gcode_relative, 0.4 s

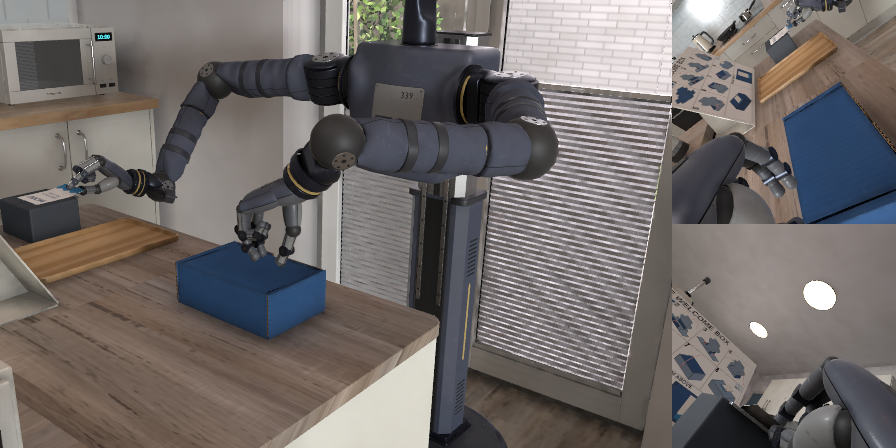R 552 -545 951, 94 -15 -31, 31 0 95, 0, tips 15 42 123, 17 52 125, 6 43 70, -10 40 62, -21 40 56. L 637 141 1002, 1 -8 -100, -17 98 -8, 25, tips 15 -27 124, 24 -67 126, 7 -67 125, -10 -40 66, -22 -39 60. Base. Camera 1328 832 1379, -73 -60 -32, -64 77 2

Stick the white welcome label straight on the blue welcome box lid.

T1 G91 G1 X-18.2 Y1.8 Z44.1
T1 M100 (middle) 0.0 0.1 -2.7
T1 M100 (ring) 0.1 0.9 -4.3
T1 M100 (little) -0.7 0.6 -2.8
T2 G91 G1 X0.0 Y0.0 Z0.0 A0.0 B0.0 C0.0 S25.4
